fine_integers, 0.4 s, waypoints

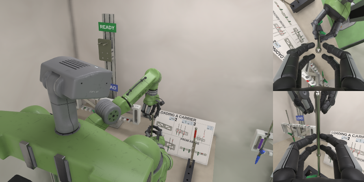R 597 -89 321, 86 51 0, 51 -86 0, 5, tips 19 -11 146, 18 10 146, -18 10 146, -18 -11 146. L 610 -71 410, 0 0 -100, -87 49 0, 20, tips 19 18 146, 18 -18 147, -18 -17 146, -18 18 147. Base. Camera -293 -333 1056, 83 33 -46, 38 -93 2
59694,-8903,32150,-19219,-5294,-19232,537,1871,-1087,14629,1842,1050,14628,-1842,1032,14640,-1842,-1117,14610,61045,-7085,41003,-15894,27060,-27,1958,1867,1798,14643,1842,-1760,14651,-1842,-1729,14606,-1842,1754,14656,0,0,0

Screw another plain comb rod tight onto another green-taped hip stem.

59711,-8924,32086,-19226,-5275,-19220,0,1859,296,13982,1842,-816,13687,-1842,-956,13648,-1842,862,13653,59496,-7073,40947,-26359,17159,-5,2011,1869,1806,14642,1842,-1754,14607,-1842,-1736,14601,-1842,1675,14591,8,10,1
